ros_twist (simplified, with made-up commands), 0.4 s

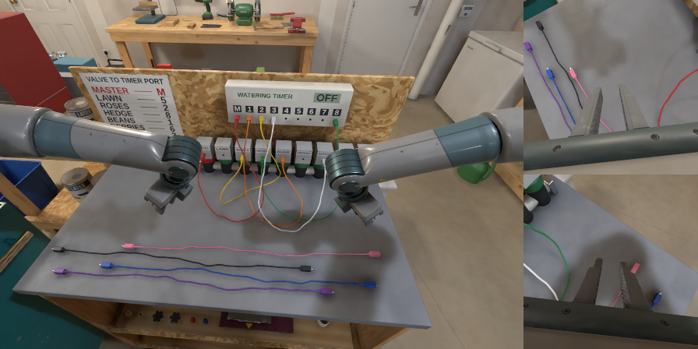R 552 -250 123, 23 -44 -87, -89 -46 -1, 30. L 540 309 140, 19 46 -87, 93 -38 0, 30. Base. Head 4 44. Camera 138 6 670, 71 5 -70, 7 -100 0

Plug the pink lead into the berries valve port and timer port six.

right_twist: {linear: {x: -0.079, y: -0.069, z: -0.078}, angular: {x: 0.00, y: -0.01, z: -0.64}}
right_gripper: {position: 0.030}
left_twist: {linear: {x: -0.100, y: 0.174, z: -0.114}, angular: {x: 0.00, y: -0.01, z: 0.65}}
left_gripper: {position: 0.030}
cmd_vel: {linear: {x: 0.000, y: 0.000}, angular: {z: 0.000}}
head: {pan: 0.00, tilt: 0.00}
